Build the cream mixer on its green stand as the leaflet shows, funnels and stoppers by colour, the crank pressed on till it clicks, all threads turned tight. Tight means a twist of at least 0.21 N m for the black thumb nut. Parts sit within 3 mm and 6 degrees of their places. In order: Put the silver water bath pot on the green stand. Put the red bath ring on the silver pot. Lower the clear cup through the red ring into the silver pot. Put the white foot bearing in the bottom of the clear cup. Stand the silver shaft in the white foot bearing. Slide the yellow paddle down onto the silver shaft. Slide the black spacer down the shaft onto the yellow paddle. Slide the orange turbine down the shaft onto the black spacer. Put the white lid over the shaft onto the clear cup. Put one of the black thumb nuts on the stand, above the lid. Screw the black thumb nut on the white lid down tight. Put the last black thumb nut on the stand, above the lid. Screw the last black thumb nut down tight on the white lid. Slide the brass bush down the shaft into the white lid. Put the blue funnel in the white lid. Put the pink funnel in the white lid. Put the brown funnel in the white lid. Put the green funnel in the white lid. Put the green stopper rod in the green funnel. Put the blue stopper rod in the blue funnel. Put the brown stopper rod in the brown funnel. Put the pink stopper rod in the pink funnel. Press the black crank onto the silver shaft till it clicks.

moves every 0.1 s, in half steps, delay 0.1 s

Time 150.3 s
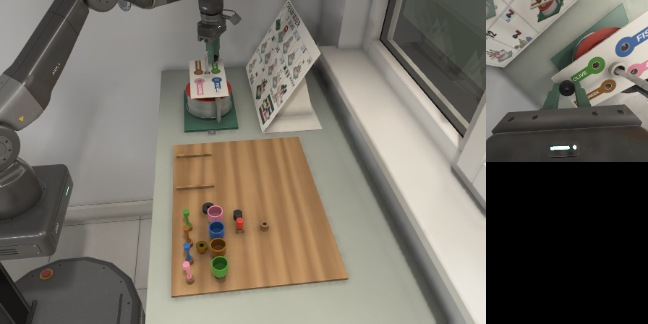C542 R479661559500600500449500414028e413581497

R497498497500620500500
R497498497500620500500
R497498497500622500500
R497498497500614500500
R497498497500572500500
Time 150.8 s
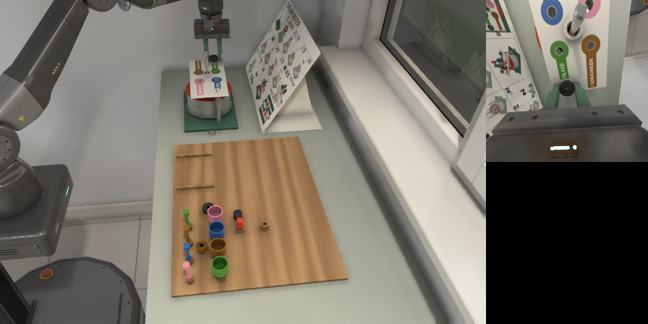C542 R479661559500600500400500508028e413581497

R497498497500526500500
hold
hold
R497498497500500500510
R497498497500500500508
hold
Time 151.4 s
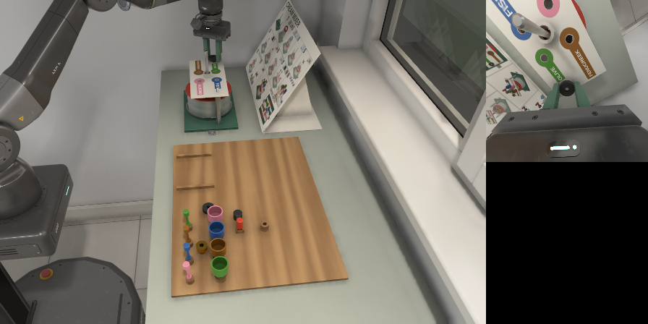C542 R479661559500600500408500539028e413581497

hold
R498498499500472500500
R498498499500424500500
R499498497500392500500
R499496497500382500500
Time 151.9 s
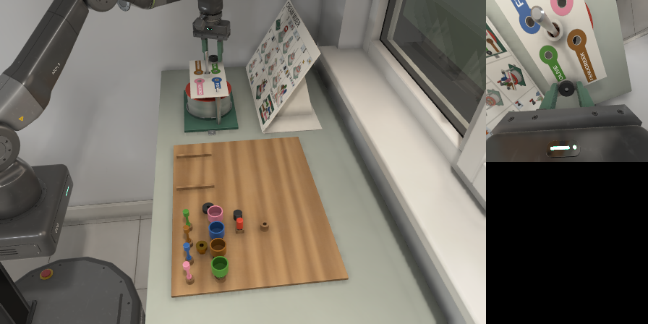C542 R479661559500600500401500515036e413581497

R499498497500380500500
R499498497500378500500
R499498497500378500500
R499498497500380500500
R498498499500380500500
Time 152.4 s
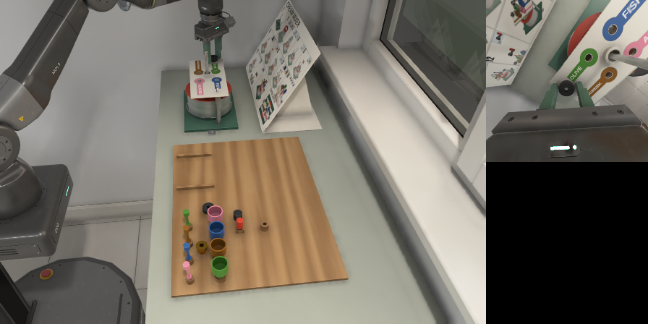C542 R479661559500600500443500418036e413581497

R498498499500380500500
R497498497500378500500
R497498497500378500500
R499496497500380500500
R498496499500380500500
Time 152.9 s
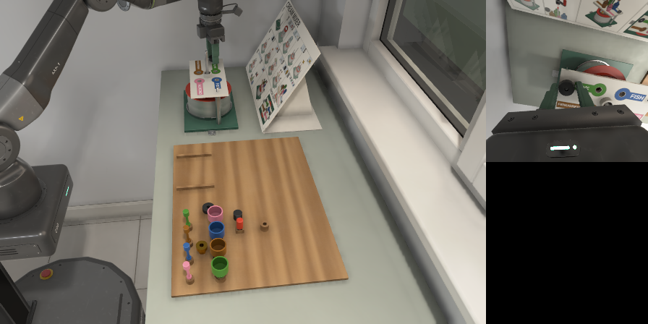C542 R479661559500600500549500413036e413581497

R499498497500380500500
R499498497500380500500
R499498497500380500500
R496498498500378500500
R496498498500378500500
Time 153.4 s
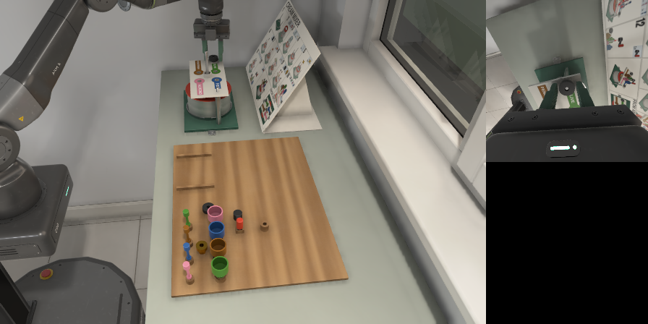C542 R479661559500600500600500505036e413581497

R499498497501380498500
R499498497501380498500
R499496497500380500500
R498498499500378500500
R499498497500378500500
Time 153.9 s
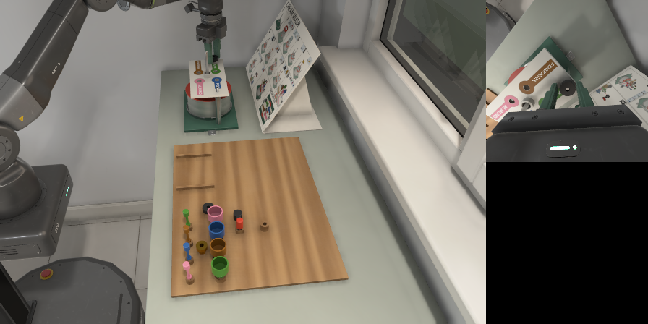C542 R479661559500600500539500592036e413581497

R497498497500380500500
R497498497500380500500
R498498499500406500463
R498496499500454500500
R499498497
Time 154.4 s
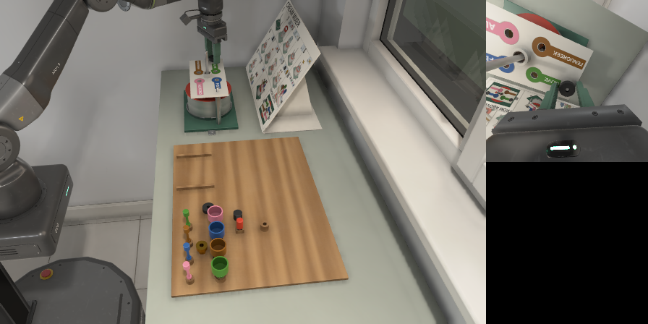C542 R479661559500600500440500580036e413581497

hold
hold
hold
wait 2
R499498497501546498500
R499498497501592498500
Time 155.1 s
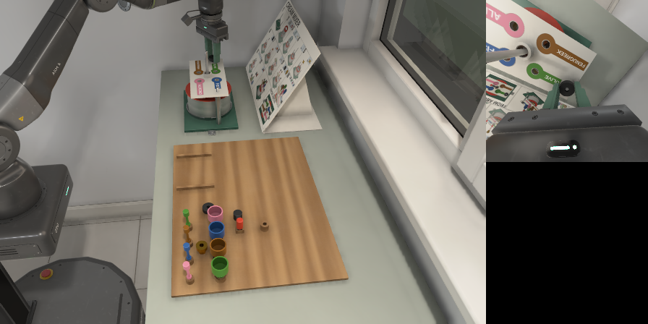C542 R479661559500600500439500579028e413581497

R499498497501610498500
R499498497500612500500
R499498497500612500500
R499498497501612498500
R499498497501614498500
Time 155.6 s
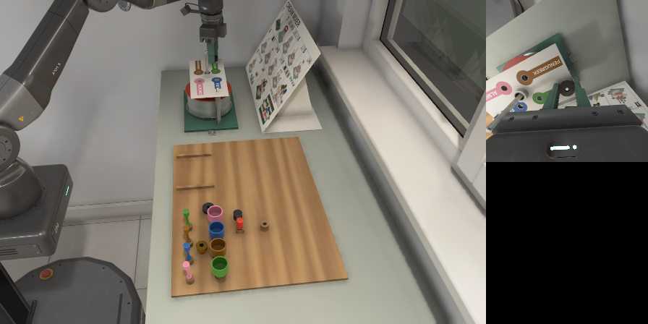C542 R479661559500600500535500594028e413581497

R500498496500614500500
R498498495500612500500
R498498495501612498500
R498498495501612498500
R498498495500612500500
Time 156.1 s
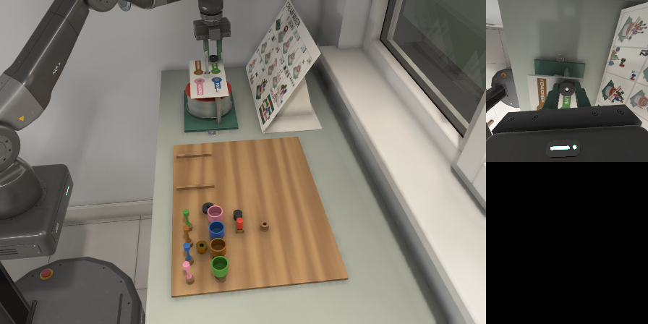C542 R479661559500600500599500517028e413581497

R498498495500614500500
R498498495500614500500
R498498495500612500500
R498498495500612500500
R495498496500612500500
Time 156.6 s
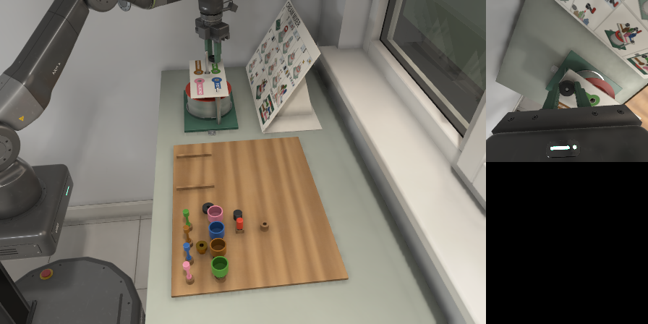C542 R479661559500600500564500424028e413581497

R495498496500612500500
R495498496500614500500
R497498497500616500500
R499498497500616500500
R500498496500616500500
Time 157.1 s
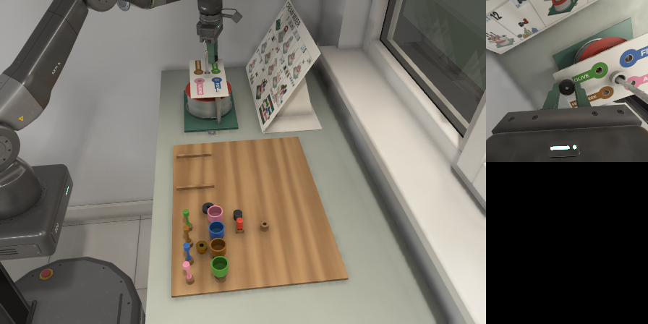C542 R479661559500600500468500405028e413581497

R500498496500616500500
R498498495500608500500
R497498497500570500500
hold
hold
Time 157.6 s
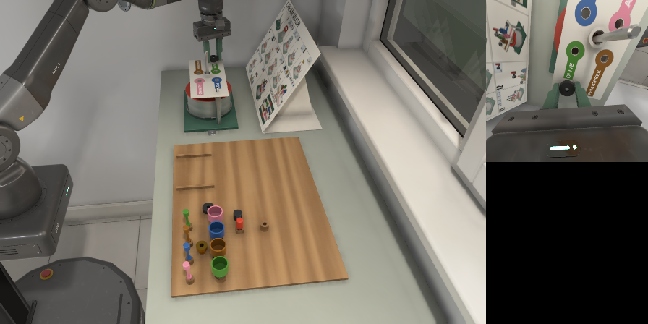C542 R479661559500600500409500459029e413581497

hold
R497498497500502500510
R497498497500502500508
hold
hold
hold
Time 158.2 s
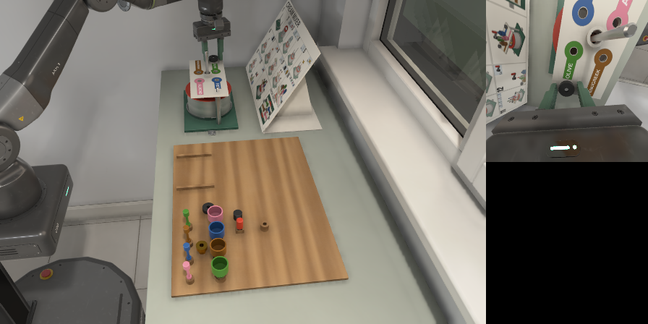C542 R479661559500600500408500460038e413581497

hold
hold
hold
R498484499
R499466497
R497434490
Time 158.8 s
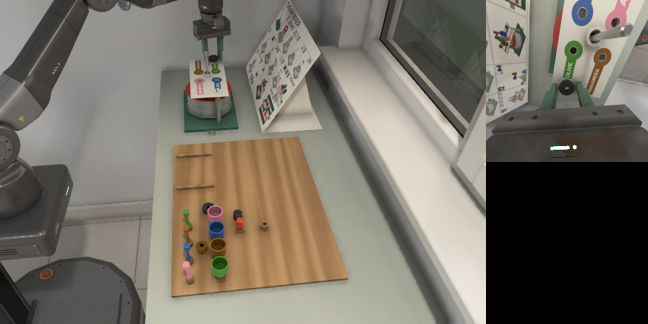C542 R479659559500600500408500460036e413581497

R498410480500498500500
R498404458502488501500
R499420433500476500509
R501444408500464500500
R500468390500452500500
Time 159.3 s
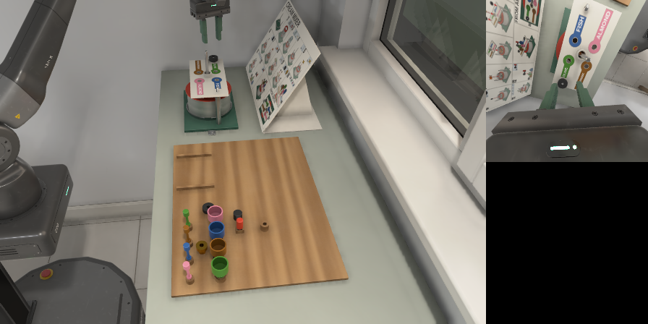C542 R479638548500600500414500449036e410570489

R499488381500444500500
R499500381500438500500
R499510381498434499500
R499516381498432499500
R500520383500428500500
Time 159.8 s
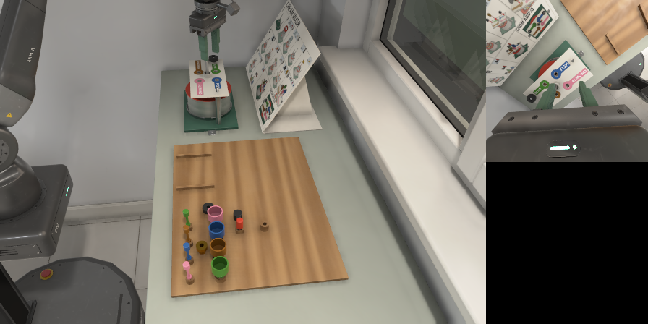C542 R480638517500600500454500411045e405553470

R500524383500426500500
R500526383498426499500
R500528383498426499500
R500530383498424499500
R499532385500426500500
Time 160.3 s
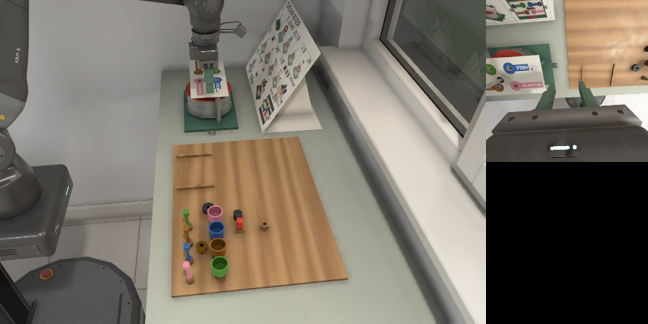C542 R480645486500600501520500402045e403546455

R499534387500428500500
R499536387498428499500
R499538387498430499500
R500540388498434499500
R500542388498440499500
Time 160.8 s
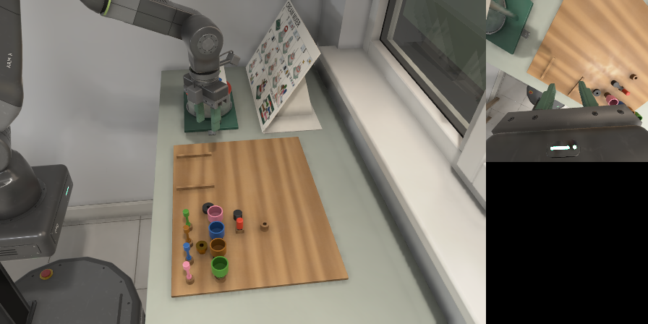C542 R480656456500600501576500435045e405544444

R500544390498444499500
R500550394498448499500
R500554399500454500500
R498560409500464500500
R499562424498476499500
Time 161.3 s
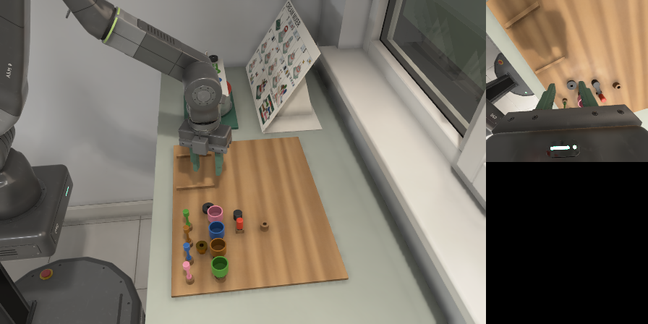C542 R481669427500600501597501477045e413546434

R497552454498488499500
R498536480
R498518495
hold
hold
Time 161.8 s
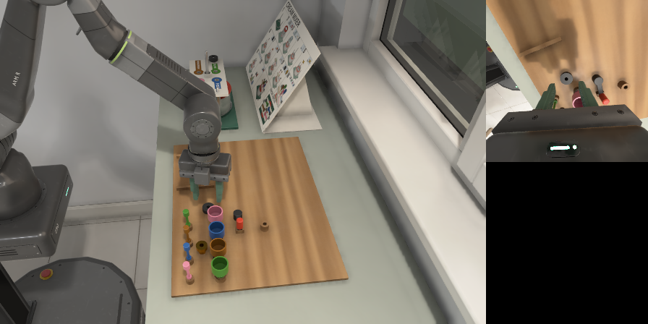C542 R481680419500600500599500485045e421551429

hold
hold
hold
R498500504
hold
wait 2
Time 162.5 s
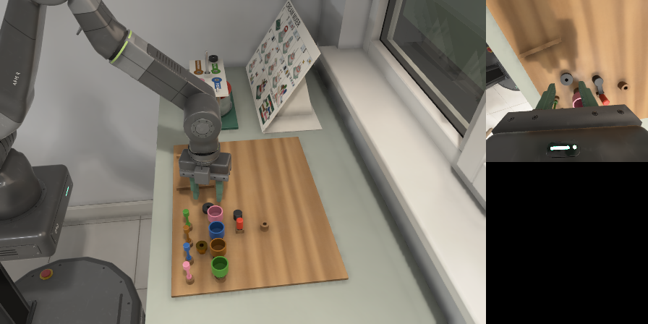C542 R481680419500600500599500484045e421551430

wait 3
R498512499
R497526501
R497538501
R497540501
R496536500
R497526501
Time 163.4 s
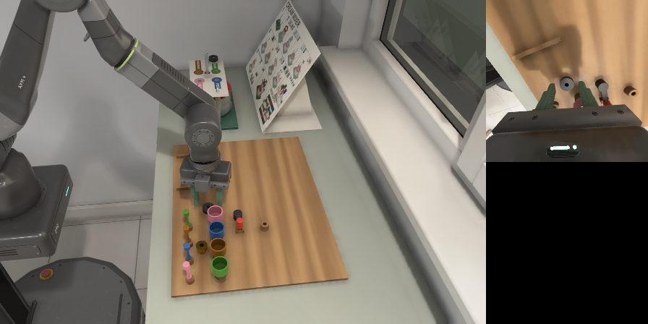C542 R481687419500600500599500484045e426555430

R498512499
R498502499
hold
R500498500500498500460
R500498500500498500460
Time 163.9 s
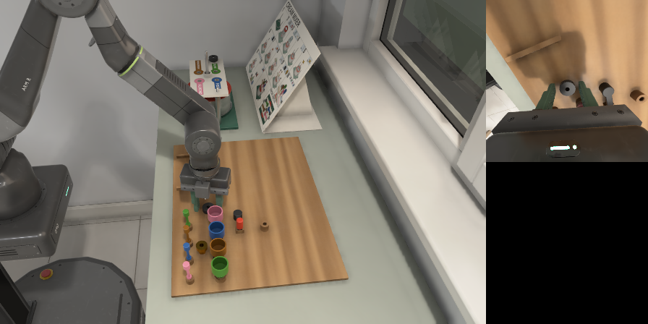C542 R481691419500600500599500484045e428557431

R498500499500500500460
R497500501500502500460
R497498501500500500490
R497498501500500500490
R498500499501500498490
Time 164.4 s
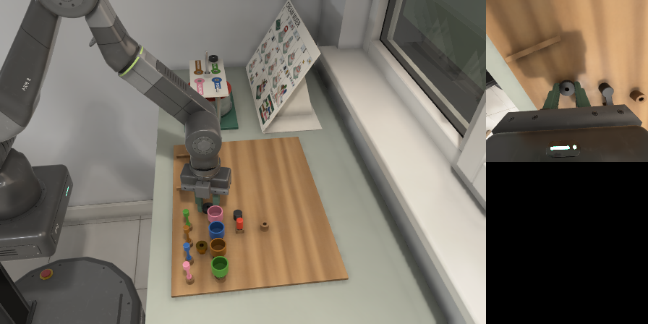C542 R481691419500600500599500485028e428557431

hold
hold
hold
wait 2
R500488500
R498474499
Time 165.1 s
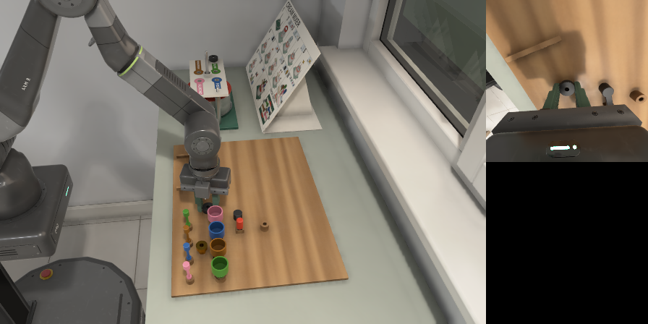C542 R481691419500600501599500485028e428557430

R498450499
R497432503
R500426522500498500500
R499432545499496502500
R500442569499492502500
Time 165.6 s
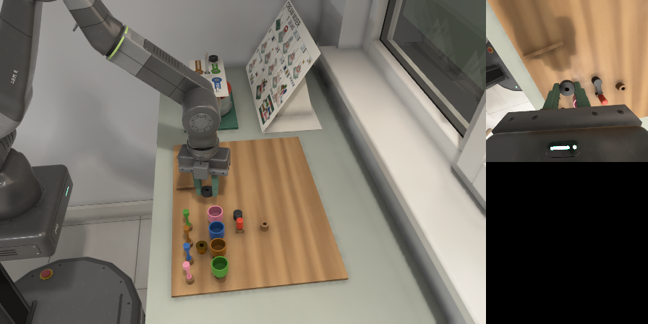C542 R481676422500600500599500486028e419550430

R501450587500488500500
R501456598500486500500
R500460600500484500500
R502466602500482500500
R502470602502482501500
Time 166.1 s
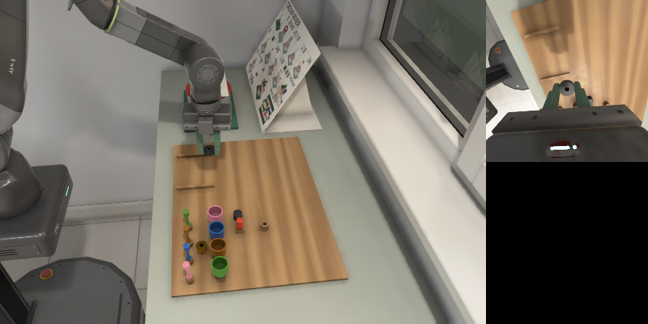C542 R482663446500600499600500498028e411546440

R502472602503480499500
R502474602503480499500
R502476602500480500500
R502476602500480500500
R501476604502480501500
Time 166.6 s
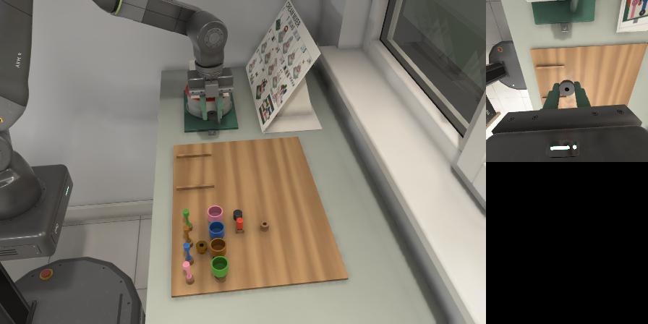C542 R482657474500600499599500516028e408547451

R501478604502480501500
R502480602500482500500
R502480600501484498500
R502482596503486499500
R500486584502490501500
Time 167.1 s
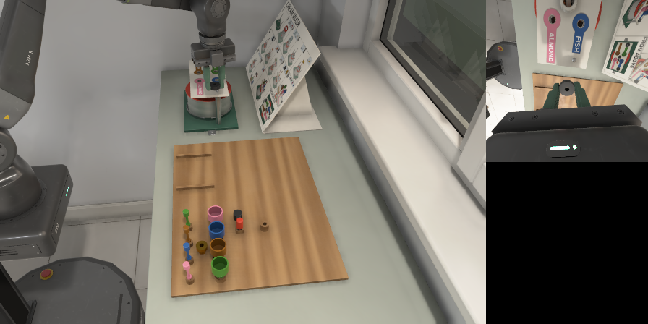C542 R483651502500600500594500533028e409552463

R500496558500494500500
R500504532
R500504511
hold
hold
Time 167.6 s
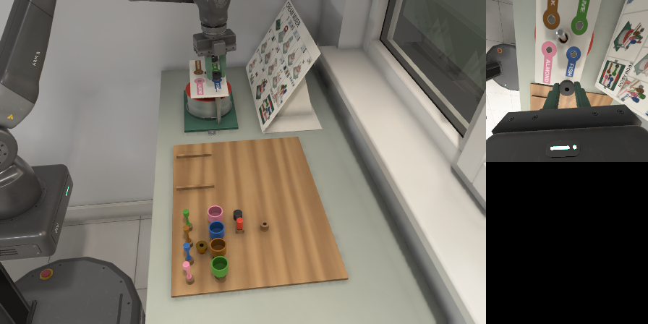C542 R484651514500600499593500536028e410556470

hold
hold
R497498497
R498498495
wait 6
R500506494
R501514492
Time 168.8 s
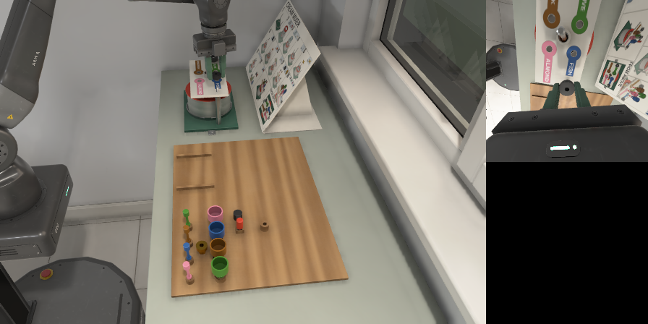C542 R483651514500600500593500536028e410556470

R502520490
R500522489
R499522491
R500520496
R499516497
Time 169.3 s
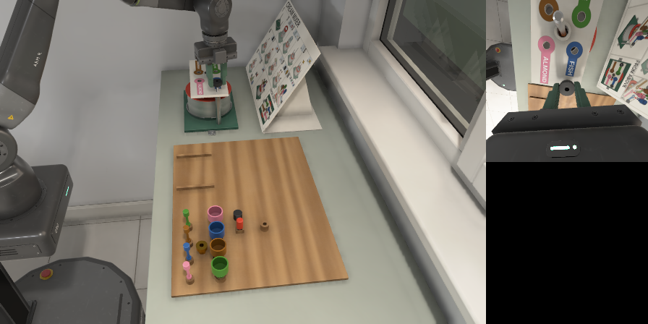C542 R484657512500600500593500536028e412557470

R498512499
R498506499
hold
hold
R499500497502546501500
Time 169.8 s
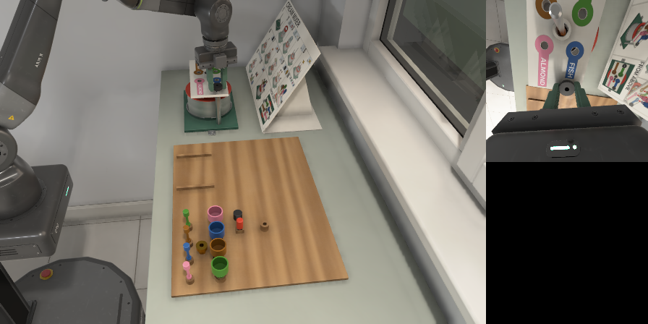C542 R484660512500600500593500536028e412558471

R499500497502592501500
R499500497500610500500
R499500497500610500500
R499500497501612498500
R499500497501612498500
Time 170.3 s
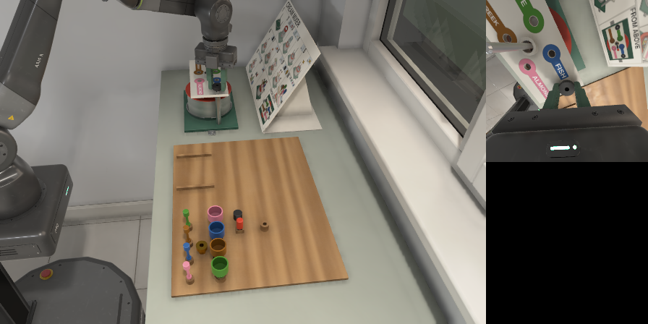C542 R484660512500600500593500464028e413559471

R499500497500612500500
R499500497500612500500
R499500497501612498500
R499500497500610500500
R499500497500610500500
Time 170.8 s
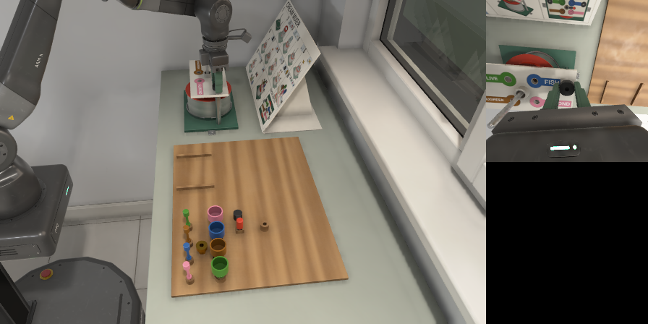C542 R484660512500600500517500401028e413558471

R499500497501612498500
R499500497500612500500
R499500497500612500500
R499500497500612500500
R499500497500612500500
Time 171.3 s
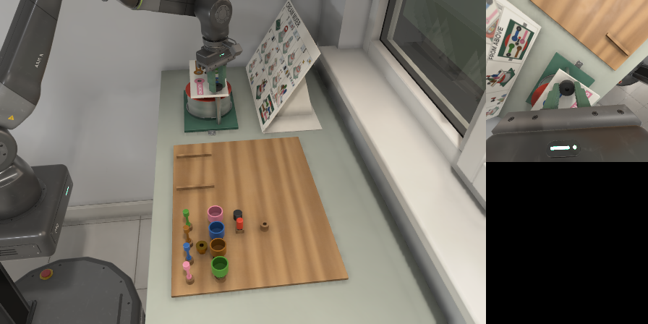C542 R484660512500600500424500435028e413559471

R499500497500612500500
R499500497500610500500
R499500497500610500500
R499500497500604500500
R499500497500566500500
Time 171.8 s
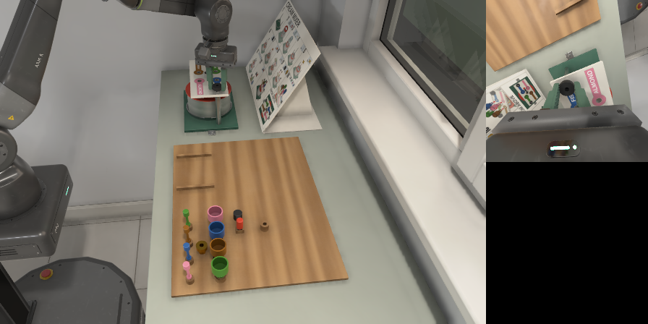C542 R484660512500600500405500531028e413559471

R499500497500524500500
hold
R499500497500500500500
hold
R499500497500500500510
R499500497500500500509
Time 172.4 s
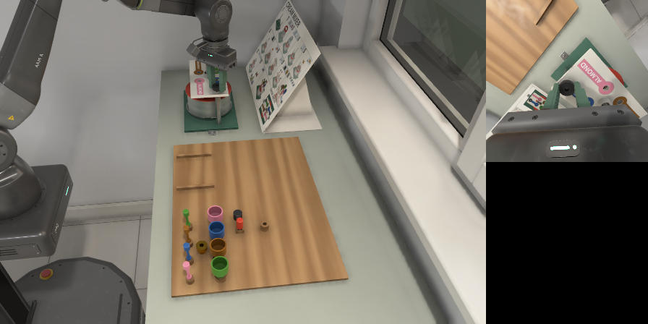C542 R484660512500600500418500558028e413559471

hold
hold
R497496497500490500500
R497496497500450500500
R496498498501406498500
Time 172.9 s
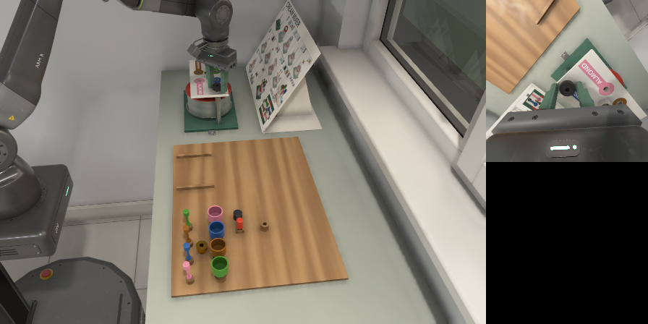C542 R484660512500600500415500552037e413559471

R498498499500384500500
R499498497500380500500
R499498497500378500500
R497498497500378500500
R498498499500380500500
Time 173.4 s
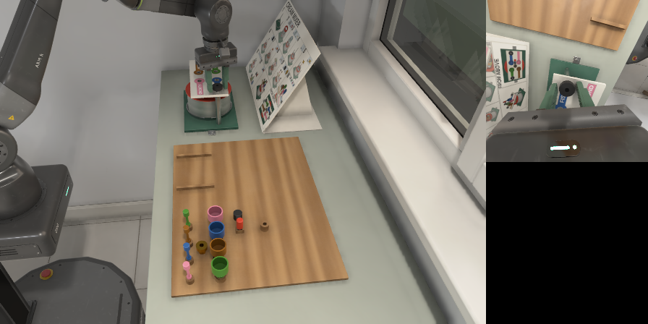C542 R484660512500600500413500450037e413559471

R498498499500380500500
R499498497500380500500
R499498497500380500500
R499498497500378500500
R498498499500378500500
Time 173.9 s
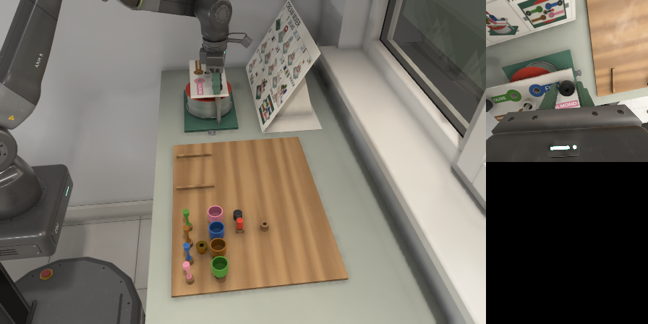C542 R484660512500600500518500402037e413559471

R497498497500380500500
R497498497500380500500
R499498497500380500500
R498498499500380500500
R498498499500380500500
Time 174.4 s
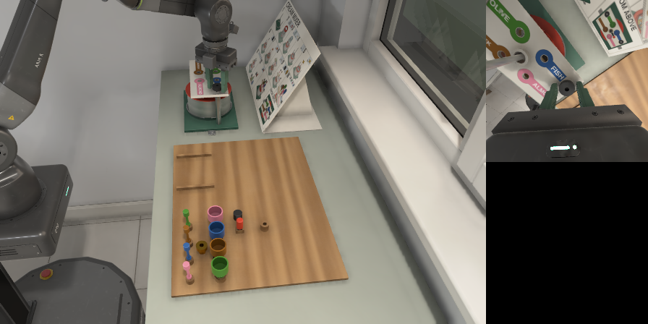C542 R484660512500600500593500462037e413558471

R499498497500378500500
R499498497501378498500
R499498497501380498500
R496498498500380500500
R498498499500380500500
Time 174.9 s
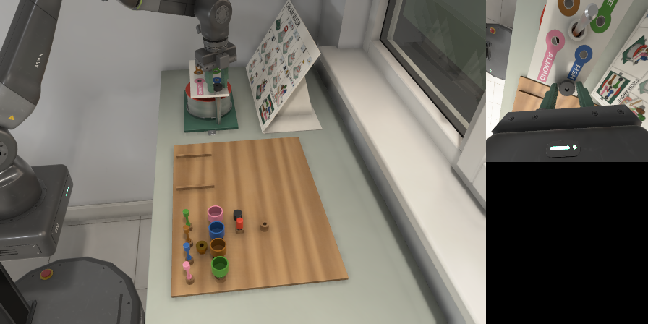C542 R484660512500600500575500567037e413558471

R499498497500380500500
R499498497500380500500
R499498497500378500500
R499498497501386498463
R499498497501428498500
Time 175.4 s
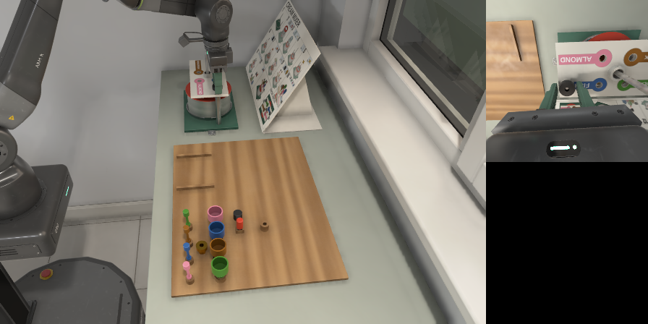C542 R484660512500600500473500596037e413559471

hold
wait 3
R499498497500500500500
hold
hold
R497498497500550500500
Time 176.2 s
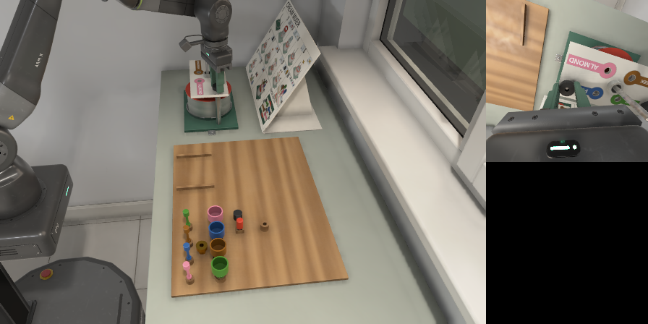C542 R484660512500600500454500589028e413558471

R497498497502600501500
R497498497502618501500
R499498497500620500500
R499498497502622501500
R499498497502620501500
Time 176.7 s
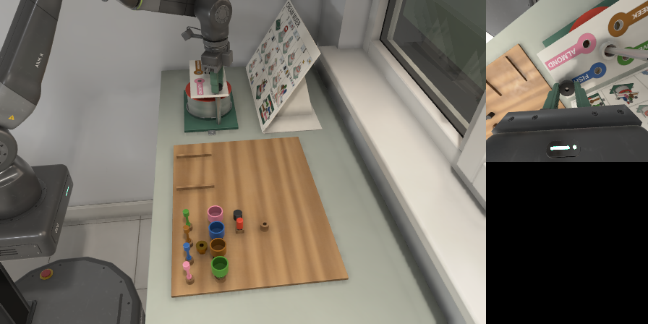C542 R484660512500600500542500591028e413559471

R499498497500620500500
R499498497500622500500
R499498497500622500500
R499498497500620500500
R499498497501620498500
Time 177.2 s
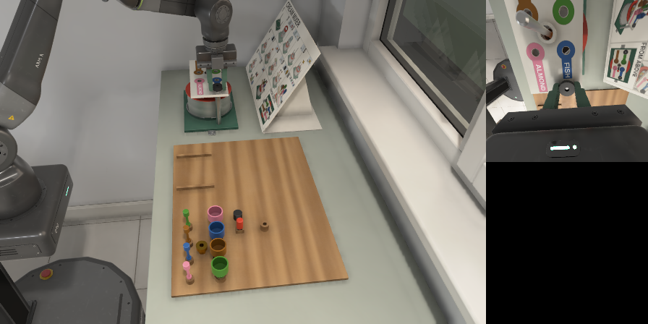C542 R484660512500600500600500502028e413559471

R499498497501620498500
R499498497500622500500
R499498497500622500500
R499498497500620500500
R499498497500620500500
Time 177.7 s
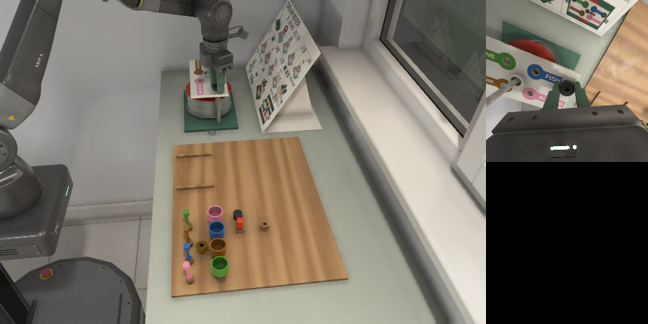C542 R484660512500600500546500411028e413559471

R499498497500620500500
R499498497500622500500
R499498497501622498500
R499498497501620498500
R499498497500620500500
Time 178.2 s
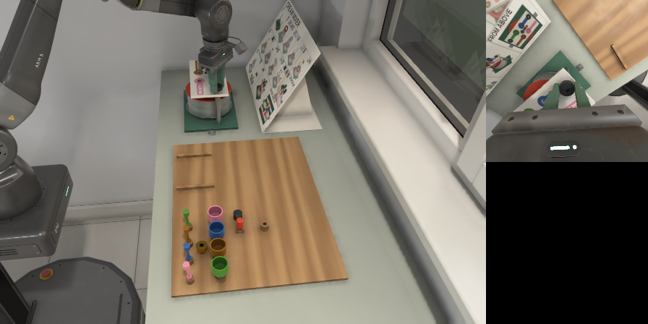C542 R484660512500600500440500420028e413559471

R499498497500622500500
R499498497500622500500
R499498497500620500500
R499498497500620500500
R499498497500612500500
